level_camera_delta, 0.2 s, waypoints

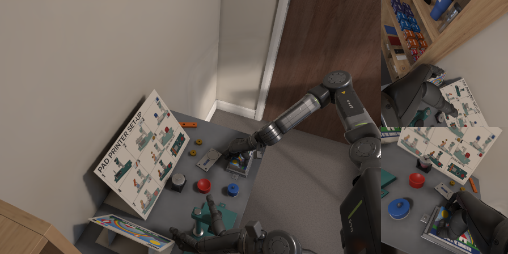R 153 1062 672, -7 98 -16, -92 0 39, 18, tips 17 23 107, 17 68 108, 6 45 63, -10 43 56, -22 42 51. L -16 704 296, -52 23 82, 75 -32 57, 96, tips 15 12 123, 21 -106 124, 4 -106 125, -13 -107 122, -28 -104 102. Base. Camera 1903, -2 77 63, 100 3 0

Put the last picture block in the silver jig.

R500502500500500500485t499506497i501492497m500500500r500499500l501499501 L500500500500500500500 B500500500
